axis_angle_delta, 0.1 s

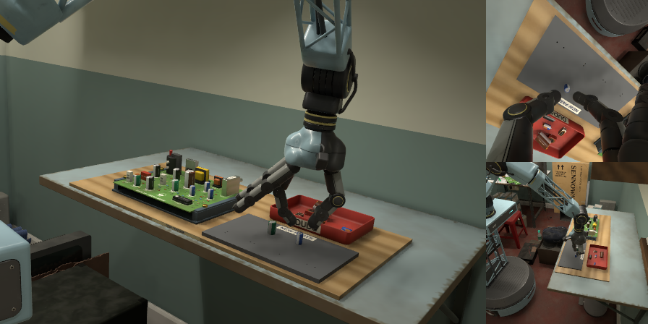R 746 -11 874, -4 4 -100, -65 76 5, 21, tips 0 -23 176, 30 124 157, 0 21 178, -30 124 158. Base. Camera -1 -534 1213, 71 66 -26, 69 -72 8

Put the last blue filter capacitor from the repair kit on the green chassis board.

position: -0.2 -0.1 -0.2; rotation: -0.01 1.00 -0.04 0.4; gripper: 2.1; thumb: 0.0 -0.1 0.0; index: 0.0 -0.1 0.1; middle: 0.0 0.0 0.0; ring: 0.0 0.1 -0.1
base: 0.0 0.0 0.0
